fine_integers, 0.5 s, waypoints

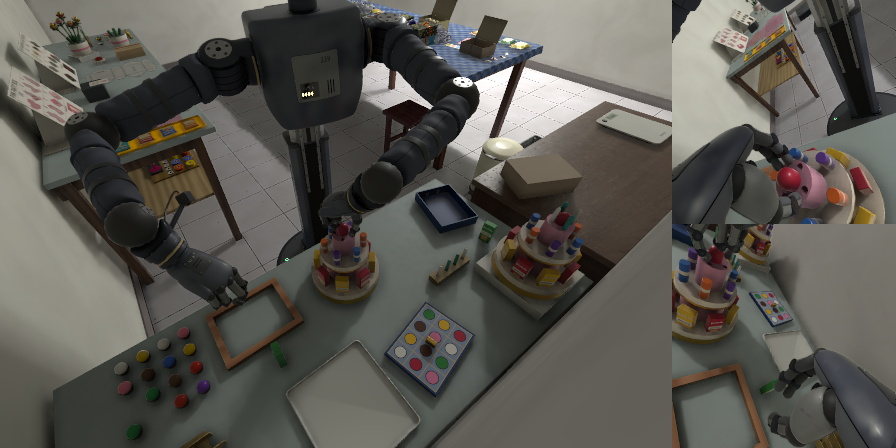R 541 -350 194, 0 0 -100, 61 79 0, 24, tips 15 27 125, 24 67 125, 6 66 125, -10 40 66, -22 39 59. L 465 -69 198, 0 1 -100, 86 52 0, 33, tips 15 -22 124, 24 -71 125, 6 -71 125, -10 -40 62, -22 -40 56. Base. Camera 936 -235 740, -66 21 -73, 35 94 -5
54077,-35025,19406,-10120,-29726,12,2417,1450,2717,12464,2360,6652,12504,647,6616,12531,-977,3993,6597,-2163,3935,5947,46468,-6859,19755,-15427,-27309,-110,3340,1468,-2234,12400,2416,-7059,12511,609,-7089,12530,-984,-4014,6224,-2185,-3960,5569,0,0,0

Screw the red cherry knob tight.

54054,-35028,19423,-10121,-29731,20,2426,1471,2695,12385,2339,6699,12513,649,6610,12534,-982,3995,6556,-2175,3950,5897,46413,-6888,19792,-1460,-31369,-24,3401,1455,-2153,12408,2414,-7067,12509,606,-7158,12529,-988,-4067,6559,-2191,-3976,5797,3,0,1
